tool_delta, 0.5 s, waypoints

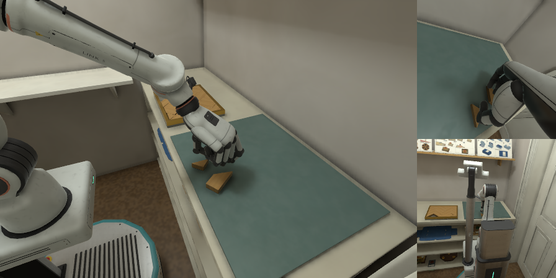R 23 430 452, -3 100 4, 94 4 -34, 27, tips 24 33 155, 23 100 157, 9 62 105, -14 57 94, -30 56 85. Base. Camera 1326, 0 61 79, 100 0 0

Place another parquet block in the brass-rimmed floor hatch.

R454528508495498527501t500500500i500501500m500500500r500500499l500500500 B500500500
